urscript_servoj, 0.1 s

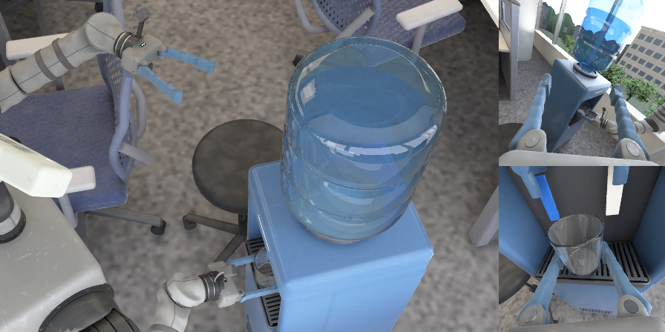R joints -10 8 -38 99 -51 -62 -84, 489 -121 714, 91 -22 -34, -24 -97 0, 71. L joints 13 50 -3 110 -74 65 -62, 522 216 1090, 37 -93 -7, -89 -38 25, 124. Camera -1 -621 2227, 35 43 -83, 79 -62 2
servoj([-0.1701, 0.1317, -0.6569, 1.7230, -0.8874, -1.0872, -1.4689]) # right
rq_move(109) # right
servoj([0.2303, 0.8810, -0.0554, 1.9182, -1.2970, 1.1264, -1.0782]) # left
rq_move(0) # left

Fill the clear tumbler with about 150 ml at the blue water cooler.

servoj([-0.1758, 0.1332, -0.6541, 1.7532, -0.8715, -1.0971, -1.4941]) # right
rq_move(129) # right
